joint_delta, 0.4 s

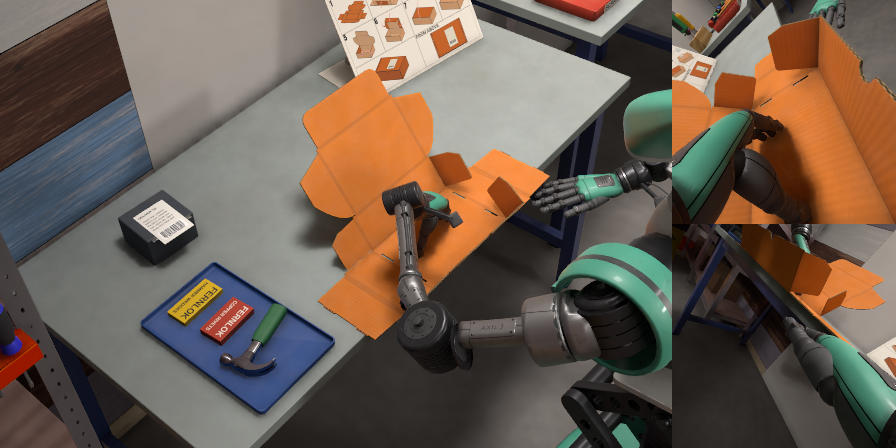R joints -8 36 10 95 103 -58 -84, 428 -284 692, 28 38 -88, 52 71 47, 26, tips 56 104 74, 27 139 102, 4 150 106, -17 145 98, -41 124 84. L joints 68 31 -64 81 83 -60 -38, 564 33 795, 3 -2 -100, -25 97 -3, 96, tips 15 10 122, 21 -106 124, 4 -106 125, -13 -107 122, -28 -103 103. Torso joints 201. Base. Camera -291 1026 2140, 54 -46 -70, -70 -72 -6

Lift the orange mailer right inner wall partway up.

R604541465466510434537501t500500500i500501499m500503496r500500500l500500500 L489496497486503507487500t501498501i500500500m499500501l500499500 B500500500
